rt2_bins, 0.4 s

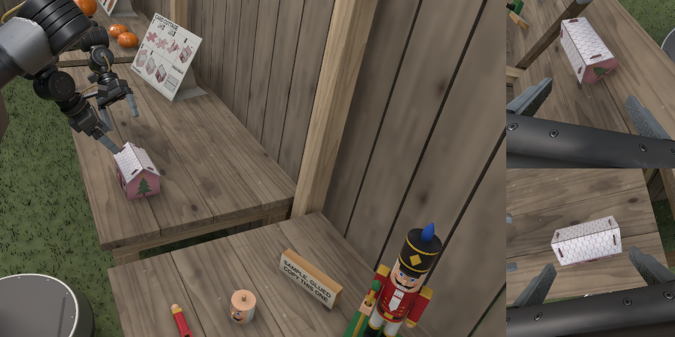R 418 29 195, 53 15 -83, 26 -97 -1, 110. L 446 205 156, 26 -66 -70, -71 36 -61, 110. Base. Camera 513 -1007 819, 25 78 -57, 97 -24 10

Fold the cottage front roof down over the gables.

1 128 128 128 128 128 128 1 128 128 128 128 128 128 0 128 128 128
